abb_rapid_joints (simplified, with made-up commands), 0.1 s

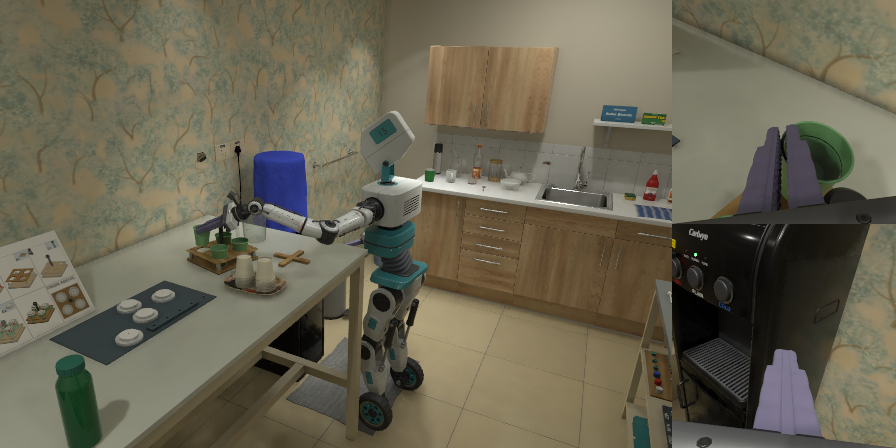R joints 55 61 -120 81 -115 -46 3, 487 -270 777, 72 64 -27, 66 -75 0, 0. L joints 99 94 -75 66 77 -46 -158, 478 836 1222, 77 49 -41, 62 -73 30, 7. Torso joints 395. Base. Camera -999 2051 1920, 52 -78 -34, -83 -56 2
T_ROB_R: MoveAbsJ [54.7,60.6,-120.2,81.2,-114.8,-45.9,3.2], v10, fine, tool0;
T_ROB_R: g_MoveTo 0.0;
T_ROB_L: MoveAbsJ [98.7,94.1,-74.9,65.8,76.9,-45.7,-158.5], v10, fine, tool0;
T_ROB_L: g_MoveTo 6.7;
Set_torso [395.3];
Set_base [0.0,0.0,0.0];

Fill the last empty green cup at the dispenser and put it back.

T_ROB_R: g_MoveTo 0.3;
T_ROB_L: MoveAbsJ [96.5,95.9,-77.3,66.6,81.6,-41.6,-160.8], v150, fine, tool0;
T_ROB_L: g_MoveTo 0.3;
